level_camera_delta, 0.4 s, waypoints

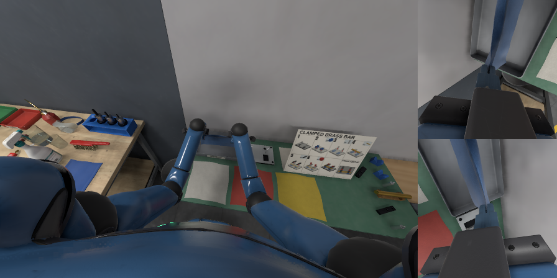R 159 704 514, 8 88 47, 13 -47 87, 2. L -37 706 544, 8 88 46, -13 47 -87, 2. Base. Head 9 54. Camera 1731, 0 81 58, 100 0 0

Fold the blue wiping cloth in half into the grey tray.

R505509537504500500498 L506508537504500500498 B500500500
